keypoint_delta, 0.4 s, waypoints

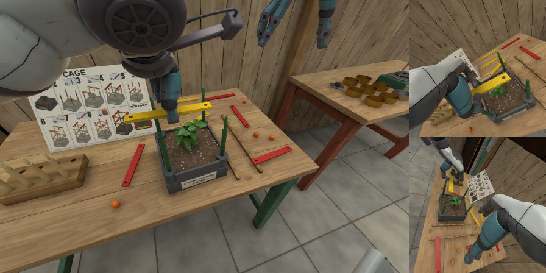R 223 100 466, 1 100 0, -98 1 22, 119, tips 21 -14 152, 30 130 154, 6 130 154. L -81 215 309, 1 100 3, 35 3 -94, 8, tips 24 -37 133, 27 -75 135, 9 -55 79. Base. Head -32 43. Camera 493, 0 68 73, 100 0 0

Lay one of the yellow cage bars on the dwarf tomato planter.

R500500500500500500500499500t500500500i500500500m500500500 L553511496500500509504500494t501489496i502510495m500500500 B500500500 E501500
